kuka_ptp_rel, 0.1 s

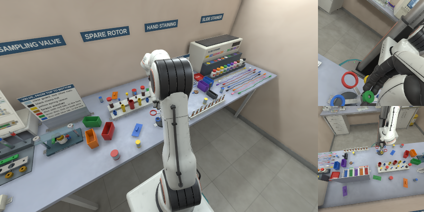R joints 19 24 90 -54 127 122, 465 -196 134, 0 1 -100, -100 9 0, 24, tips 22 45 176, 34 88 178, 10 93 179, -14 61 79, -31 60 72. Torso joints 433. Base. Head -32 45. Camera 11 113 702, 60 -37 -70, -52 -85 0

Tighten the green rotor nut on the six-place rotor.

GRIP(32.9)
SET_index({index_x 0.5, index_y 2.2, index_z -0.8})
SET_middle({middle_x -1.0, middle_y -0.5, middle_z -1.0})
SET_ring({ring_x 0.0, ring_y -2.0, ring_z 7.0})
SET_little({little_x 1.0, little_y -2.0, little_z 5.0})
